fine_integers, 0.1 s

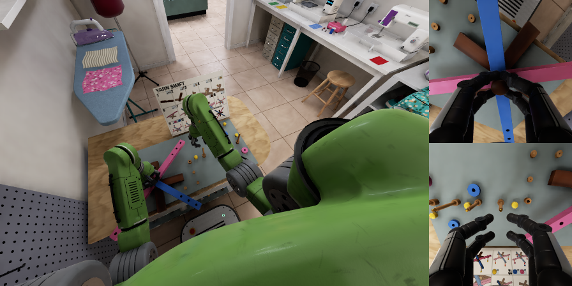R 474 -126 149, 0 0 -100, -2 100 0, 22, tips 18 -19 147, 18 19 146, -18 19 146, -18 -19 146. L 394 160 111, 0 0 -100, -50 87 0, 0, tips 19 5 145, 18 -8 146, -18 -15 145, -18 13 146. Base. Camera 94 -28 779, 47 -21 -86, -42 -91 0
47393,-12624,14924,-337,31370,-24,2180,1811,-1901,14678,1842,1879,14625,-1842,1858,14643,-1842,-1887,14635,39352,15996,11054,8115,-30302,28,0,1913,500,14497,1842,-778,14601,-1842,-1450,14549,-1842,1260,14575,0,0,0

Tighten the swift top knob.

47385,-12624,14926,-337,31369,-30,2211,1812,-1912,14684,1842,1914,14635,-1842,1893,14653,-1842,-1922,14645,39306,16183,11099,-4,-31411,-96,0,1869,-135,14187,1842,510,13990,-1842,-343,14118,-1842,80,14044,0,-5,-3
